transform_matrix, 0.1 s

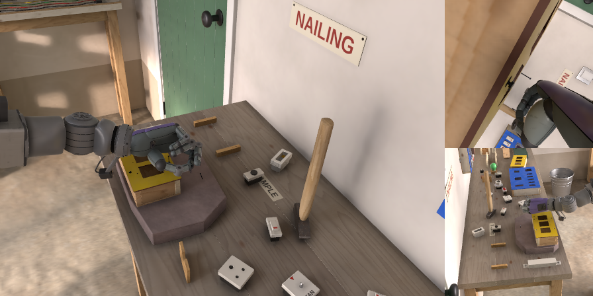R 751 -50 125, 44 -87 -22, 89 45 -1, 0, tips 18 42 102, 21 52 102, 5 57 113, -8 30 73, -17 31 65. Base. Camera 543 -547 601, 37 69 -62, 89 -45 3
matrix: -0.113 0.892 0.439 0.751 0.195 0.453 -0.870 -0.050 -0.974 -0.013 -0.225 0.125; gripper: 0.000; thumb: 0.018 0.042 0.102; index: 0.021 0.052 0.102; middle: 0.005 0.057 0.113; ring: -0.008 0.030 0.073; little: -0.017 0.031 0.065
base: 0.000 0.000 0.000

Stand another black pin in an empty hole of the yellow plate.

thumb: 0.018 0.044 0.102; index: 0.020 0.049 0.100; middle: 0.005 0.059 0.114; ring: -0.008 0.030 0.072
